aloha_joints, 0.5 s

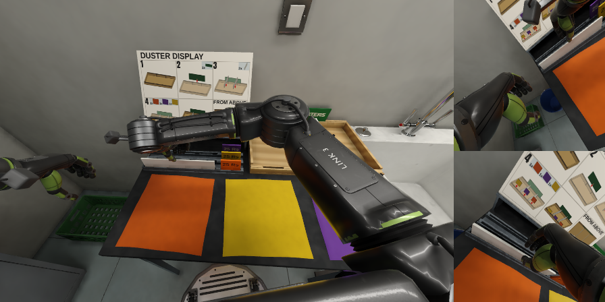R joints 92 -7 -96 83 54 -92 101, 495 123 92, 5 -2 -100, 98 -19 5, 19, tips 15 30 124, 21 64 125, 4 64 125, -12 65 122, -27 67 109. L joints 72 96 -64 133 79 -61 30, 373 345 141, 0 0 -100, -98 19 0, 50, tips 15 -14 125, 21 -79 125, 4 -79 125, -12 -80 122, -27 -82 109. Torso joints 399. Base. Head -8 47. Camera 101 -7 510, 68 -10 -73, -14 -99 0
[1.257, 1.681, -1.123, 2.314, 1.382, -1.071, 0.517, 0.52, 0.015, -0.014, 0.125, 0.021, -0.079, 0.125, 0.004, -0.079, 0.125, -0.012, -0.080, 0.122, -0.027, -0.082, 0.109, 1.612, -0.114, -1.673, 1.442, 0.939, -1.606, 1.764, 0.20, 0.015, 0.030, 0.124, 0.021, 0.064, 0.125, 0.004, 0.064, 0.125, -0.012, 0.065, 0.122, -0.027, 0.067, 0.109, 0.399, 0.000, 0.000, 0.000, -0.140, 0.819]

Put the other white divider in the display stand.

[1.258, 1.682, -1.122, 2.313, 1.385, -1.070, 0.515, 0.52, 0.015, -0.014, 0.125, 0.021, -0.079, 0.125, 0.004, -0.079, 0.125, -0.012, -0.080, 0.122, -0.027, -0.081, 0.109, 1.576, -0.114, -1.658, 1.441, 0.898, -1.615, 1.760, 0.20, 0.015, 0.030, 0.124, 0.021, 0.065, 0.125, 0.003, 0.065, 0.126, -0.013, 0.065, 0.122, -0.028, 0.067, 0.109, 0.399, 0.000, 0.000, 0.000, -0.140, 0.819]
